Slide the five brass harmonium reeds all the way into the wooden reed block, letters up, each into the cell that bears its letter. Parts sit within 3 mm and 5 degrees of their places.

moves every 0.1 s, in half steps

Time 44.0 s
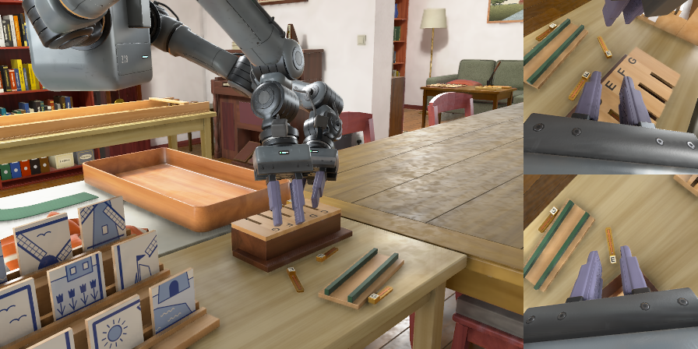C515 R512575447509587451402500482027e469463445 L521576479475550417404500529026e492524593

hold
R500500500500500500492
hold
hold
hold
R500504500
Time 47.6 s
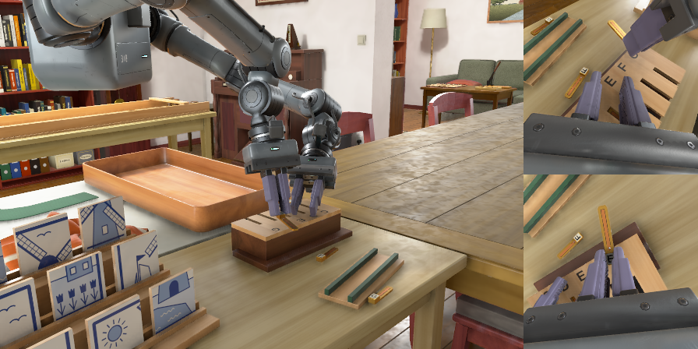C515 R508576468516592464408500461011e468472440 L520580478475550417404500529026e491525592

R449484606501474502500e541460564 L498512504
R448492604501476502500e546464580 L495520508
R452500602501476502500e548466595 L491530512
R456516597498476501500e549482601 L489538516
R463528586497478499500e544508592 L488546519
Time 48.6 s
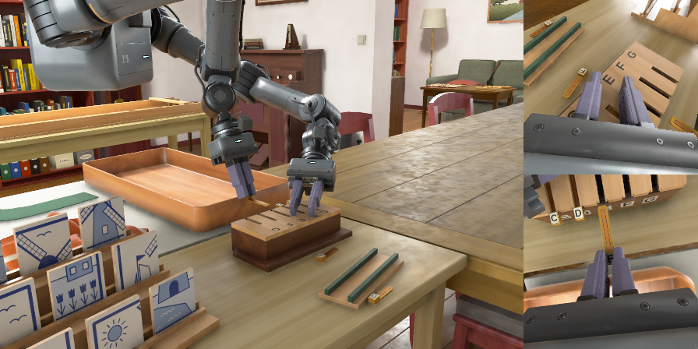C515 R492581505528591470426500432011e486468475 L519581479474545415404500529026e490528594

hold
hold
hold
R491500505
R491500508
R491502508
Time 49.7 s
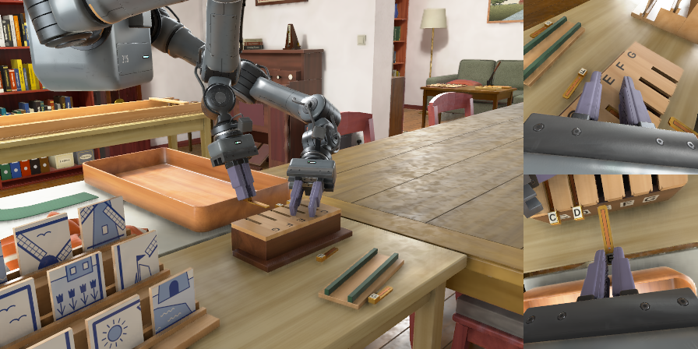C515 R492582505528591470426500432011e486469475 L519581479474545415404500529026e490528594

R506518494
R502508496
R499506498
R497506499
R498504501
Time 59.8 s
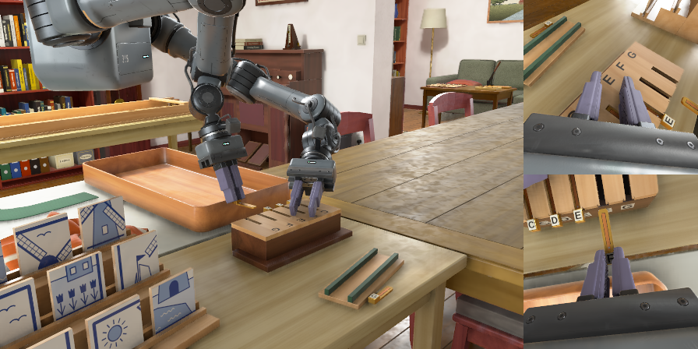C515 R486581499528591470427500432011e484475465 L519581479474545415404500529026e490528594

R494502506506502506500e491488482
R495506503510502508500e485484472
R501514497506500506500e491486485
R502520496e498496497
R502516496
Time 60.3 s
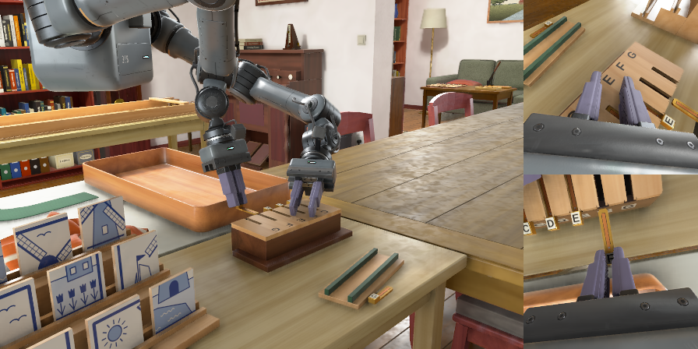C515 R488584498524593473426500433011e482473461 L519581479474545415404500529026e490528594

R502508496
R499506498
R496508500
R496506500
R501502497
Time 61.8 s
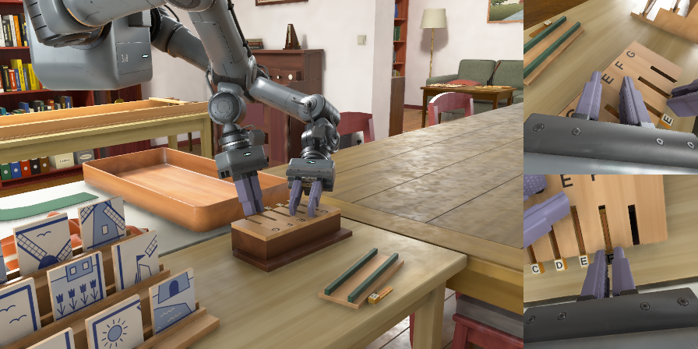C515 R497584488524594474426500432011e475473449 L519581479474545415404500529026e490527594

R510498489
R508498493
R503500498
R498502504499500498500
hold
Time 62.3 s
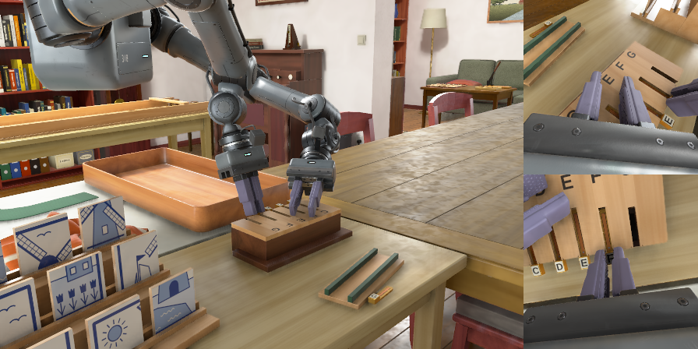C515 R497584488524594474426500432011e475474449 L519581479474545415404500529026e490527594

R498502504500500500500
hold
hold
R498502504500500500510
R498502504500500500508
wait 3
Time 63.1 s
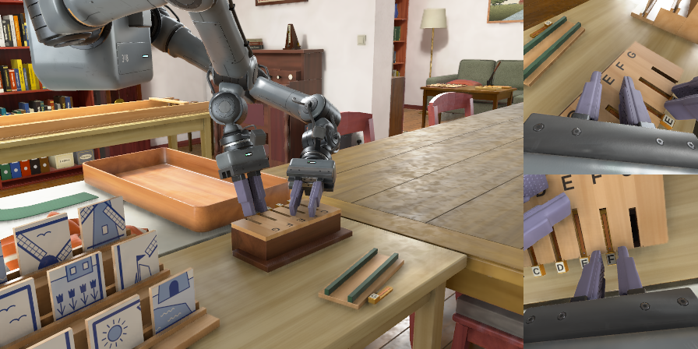C515 R497584487524593474426500433019e475474449 L519581479474545415404500529026e490527594

hold
hold
R493496504
R495488503500498500500
R505480490500490500500
R518480472499478498500
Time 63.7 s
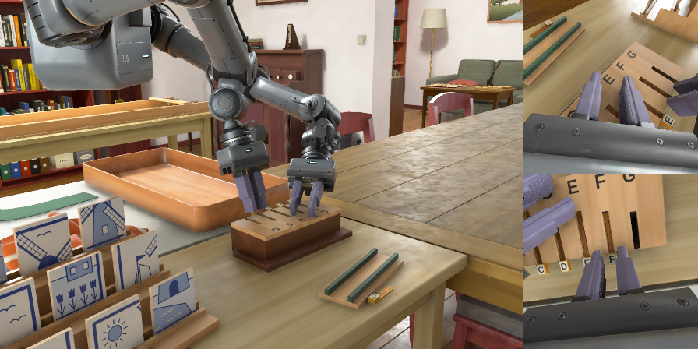C515 R498581486525593474429500430019e474472447 L519581479474545415404500529026e490527594

R535486450499462498500e432508419
R552492431498448497500e408520402
R557502421497442495500e396520406
R558506423499440494500e400518423
R560512422500438496500e410520440
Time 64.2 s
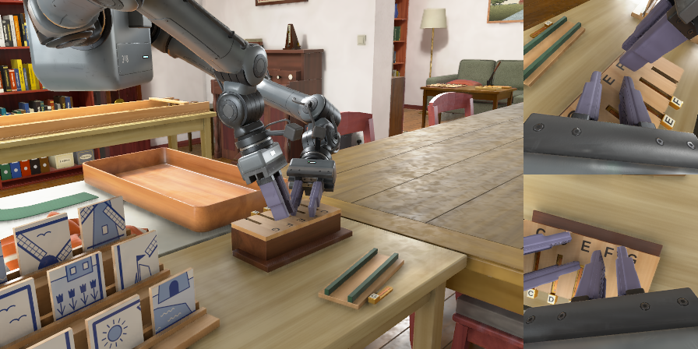C515 R513579468537592487467500406019e451475425 L519581479474545415404500529026e490528594

R563514419501436495500e424528455
R566516416500434493500e434540465
R567518413502432492500e455550476
R564518412503430493500e488546491
R564518412503430493500
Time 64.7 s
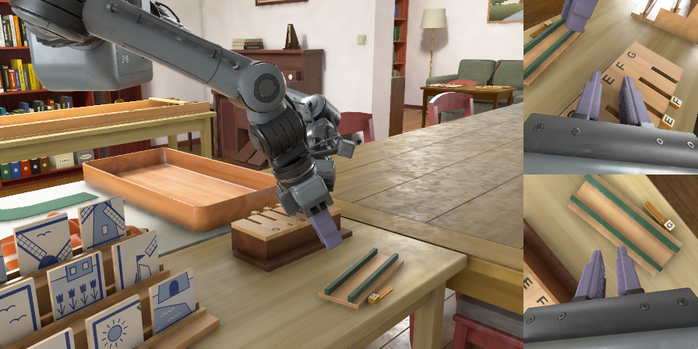C515 R532583443542590513528500404019e438485418 L519581479474545415404500529026e490528594

R561514419503436493500
R554512427503442493500
R542512437504450495500
R531508451502460496500
R521506469501474497500
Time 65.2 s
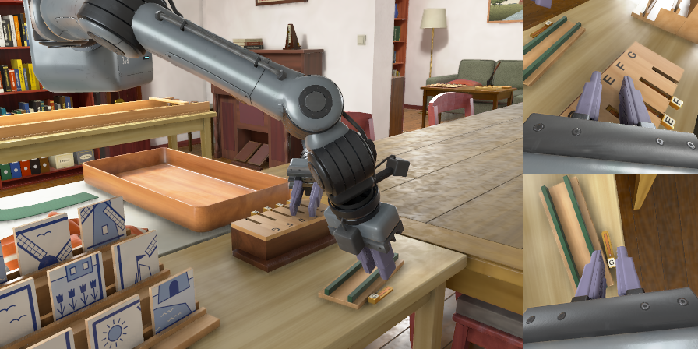C515 R546585423534587536572501431019e456491428 L519581479474545415404500529026e490528595

R507504489500488500500
hold
R494504501
hold
hold
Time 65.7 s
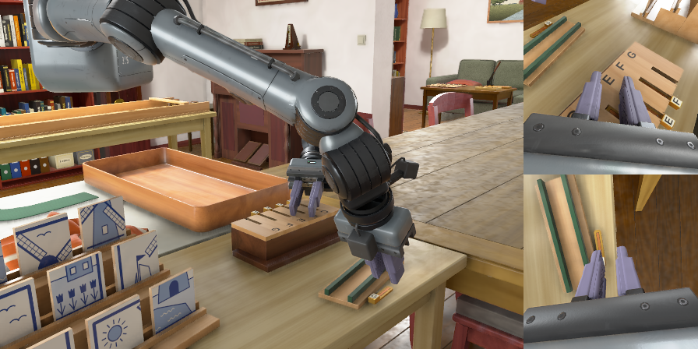C515 R548585421532587538576500435019e460492432 L519581479474545415404500529026e490528595

R495518510
R493532516
R493540519
R493538516
R495530510502500499500
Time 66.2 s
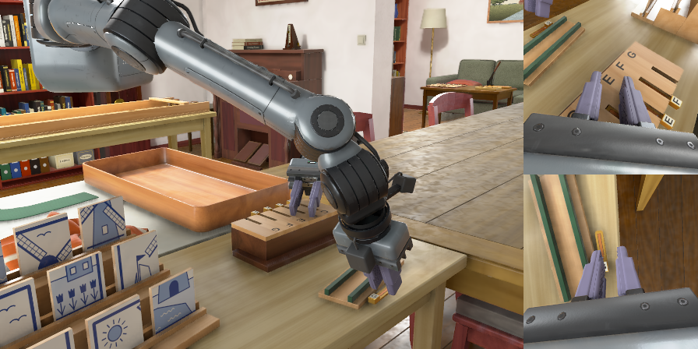C515 R548592424532587538576500435019e461496433 L519581479474545415404500529026e490528595

R494522506
R495514503500500500500
R498508501
R500508500
R501508497
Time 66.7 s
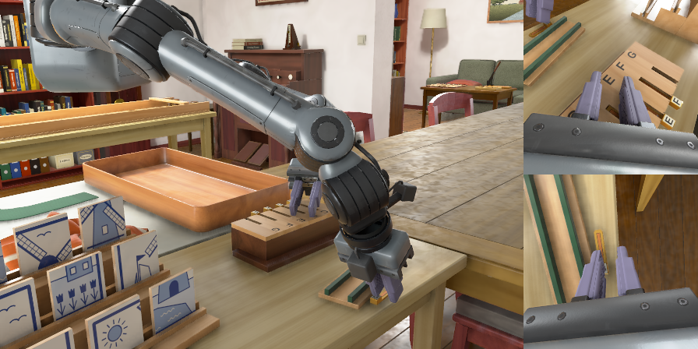C515 R549594423533587538576500435019e462499434 L519581479474545415404500529026e490528595

R502506496
R502506496
R501506497
R498506501
R494498501
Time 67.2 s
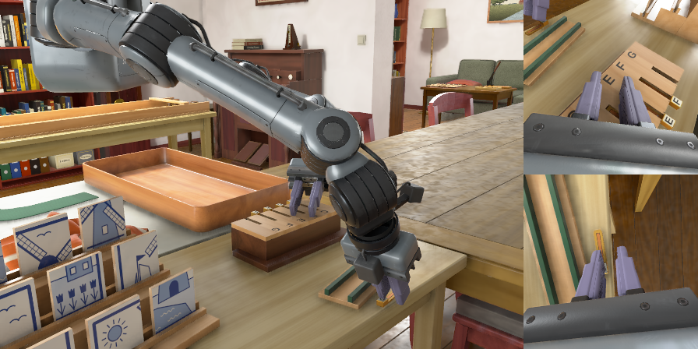C515 R551594422533587538576500435019e465501437 L519581479474545415404500529026e490528595

R489492505
R479490504
R473492505
R477496505
hold
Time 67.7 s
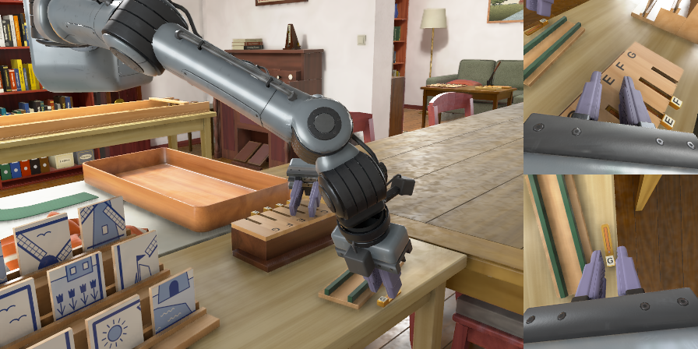C515 R547591422533587538576500435019e460496432 L519581479474545415404500529026e490528595

hold
hold
R494516506
R492528507
R492530507
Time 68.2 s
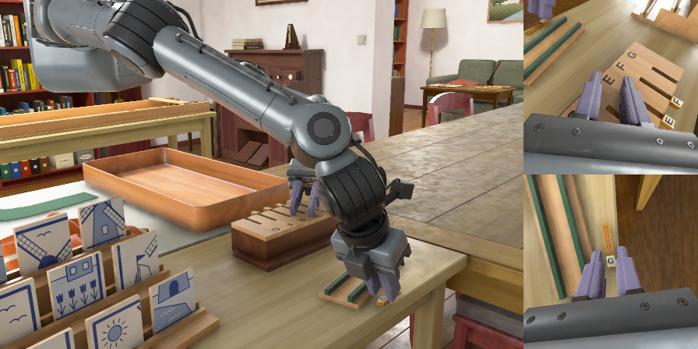C515 R547594422533587538576500435019e461498433 L519581479474545415404500529026e490528595

R494526506
hold
R493508504
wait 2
R493506504500500500481
hold
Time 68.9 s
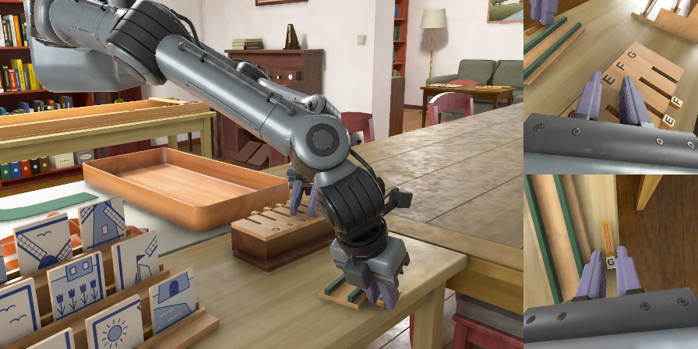C515 R547597422533587538576500435019e461500433 L519581479474545415404500529026e490528595

hold
hold
hold
hold
R495500503
R495492503
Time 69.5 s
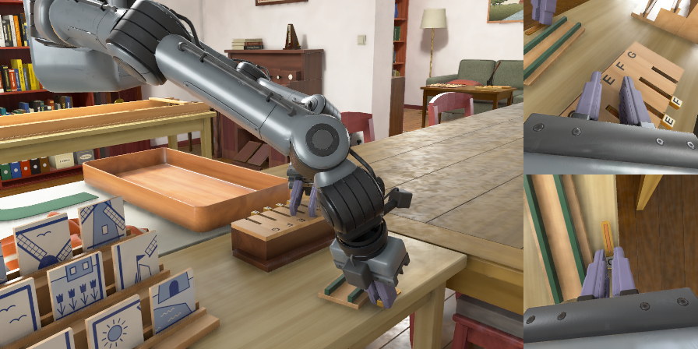C515 R547596422533587538576500435011e461500433 L519581479474545415404500529026e490528595

R491472508498506504500
R481450519495514508500
R471430529492520510500
R463416539491526512500e443440455
R453420550491534512500e434454460
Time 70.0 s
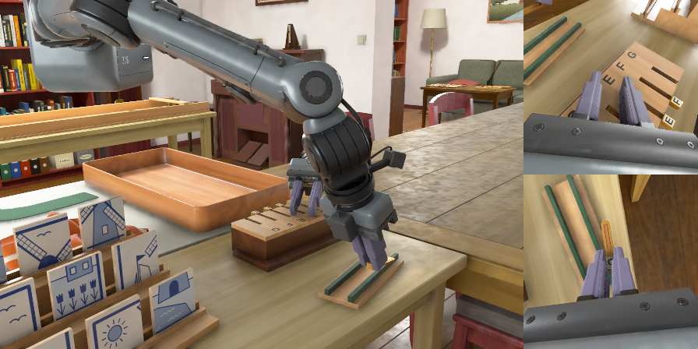C515 R543580427532590528565500424011e451486425 L519581479474545415404500529026e490528594

R443434560495542510500e432462464
R432456574497548507500e432484469
R421476583501552502500e431500471
R416488588502556499500
R417490590503558498500
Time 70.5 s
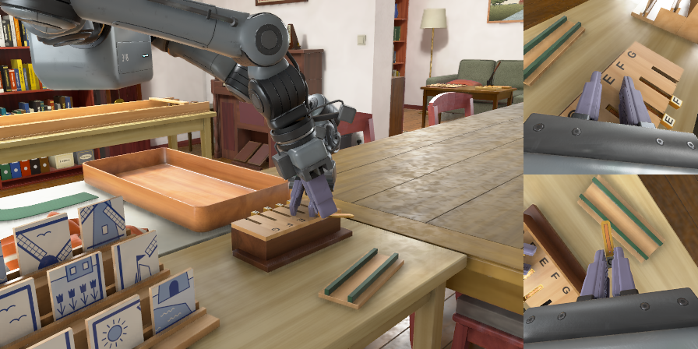C515 R525568446538592508524499403011e432481416 L519581479474545415404500530026e490527594

R417494590502558499500
R414492590501558497500
R416496586501556497500e543480516
R423504577501550497500e571474529
R429510571499546498500e599474548
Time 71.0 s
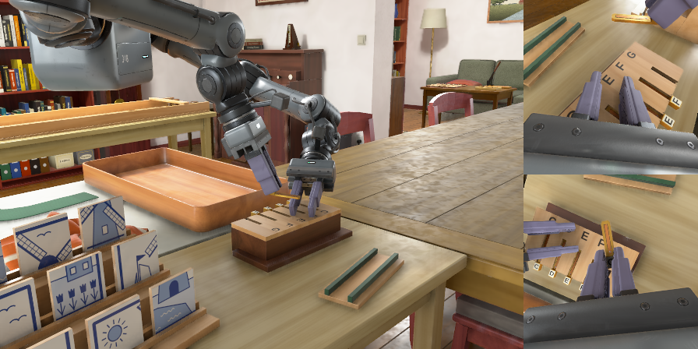C515 R504566468541590488472500404011e438479418 L519581479474545415404500529026e490528594

R432524569499544498500e620484567
R436536564498542497500e636490593
R439544561496540498500e639494614
R445544556495536496500e631488636
R449544552495534496500e615486655
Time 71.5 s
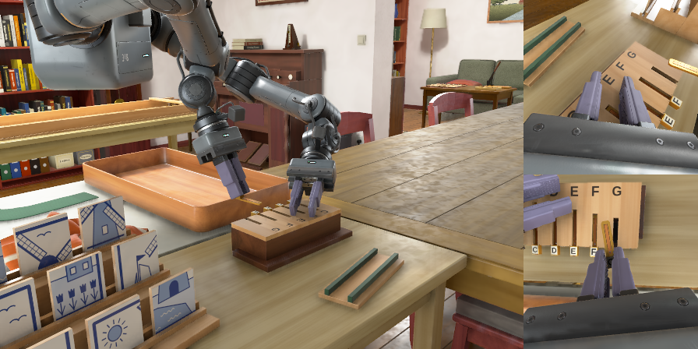C515 R489574485537588472439500421011e472475444 L519581479474545415404500530026e490527594

R455538541496530498500e584490646
R462530534498524497500e554500617
R475520520499514498500e528500570
Re508498521
hold
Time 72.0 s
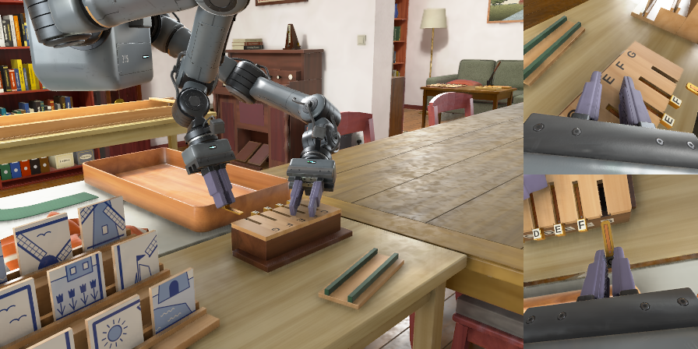C515 R482581491534587463426500432011e486474470 L519581479474545415404500529026e490528594

hold
R498514501499500498500e505498516
R503524498496500498500e510496532
R504518495e506490525
R502508496e501484509
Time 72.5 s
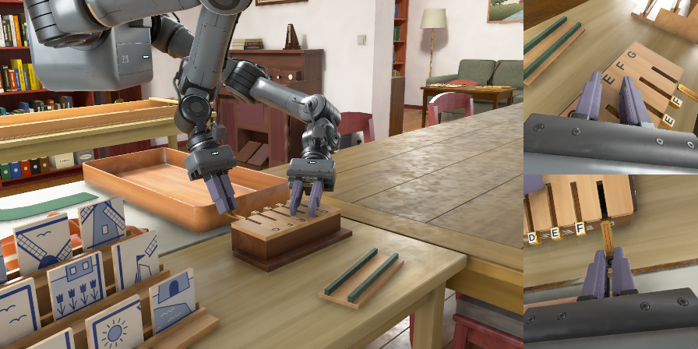C515 R483584490535586462426500433011e487473474 L519581479474545415404500529026e490528594

R499506498e500488507
R496508500e501492513
R498506501
R501502497500500500500
R505498490499500498500
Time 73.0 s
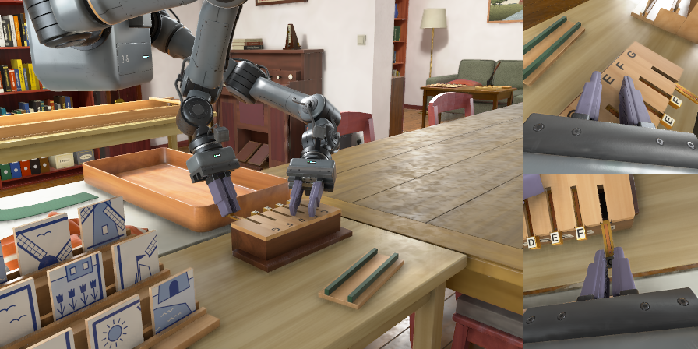C515 R484584489535586462426500432011e487471475 L519581479474545415404500529026e490528594

R511496484
R520496476
R526496470
R528496469e484500458
R526498470
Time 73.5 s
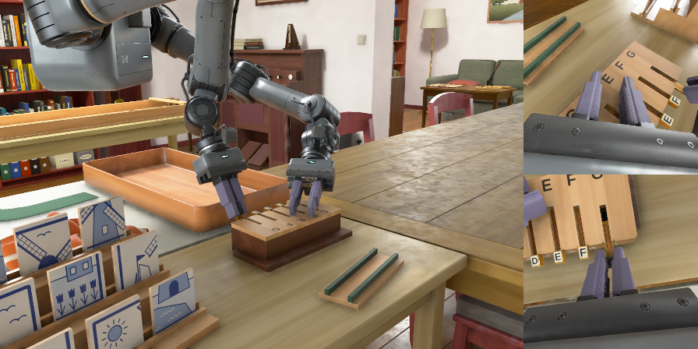C515 R489584484534586462426500433011e483469465 L519581479474545415404500529026e490528594

R522498478
R514498485
hold
hold
R502502499
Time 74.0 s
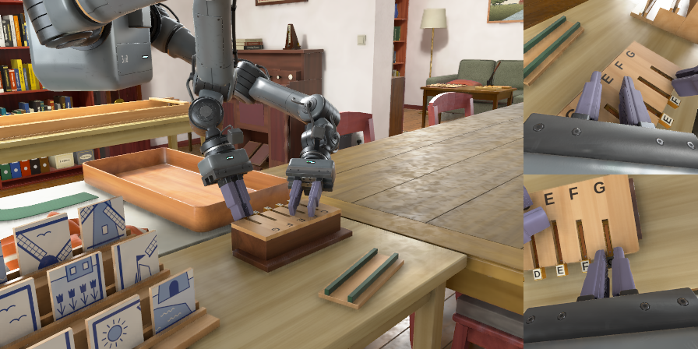C515 R491584481534586462426500432011e481468461 L519581479474545415404500529026e490528594

R498504504499500498500
R496504505
hold
hold
R496504505500498500516
hold
